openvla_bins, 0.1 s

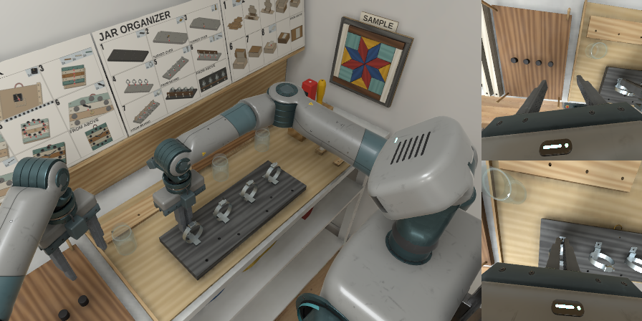R -152 182 993, 0 73 68, 71 -48 52, 8. L -345 219 796, 0 73 68, 51 -59 63, 77. Base. Camera 887, 0 -73 -68

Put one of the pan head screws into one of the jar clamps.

128 129 129 128 128 128 1 128 128 128 128 128 128 153 128 128 128
